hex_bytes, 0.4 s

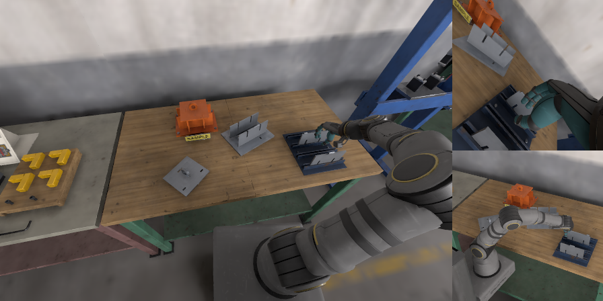R 383 547 479, -1 100 9, -28 -9 96, 24, tips 13 21 105, 20 57 106, 5 57 105. Base. Camera 696, 0 79 61, 100 0 0

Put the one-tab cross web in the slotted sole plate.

65067688F80F8168C1B38800800800800800800800800800800800800
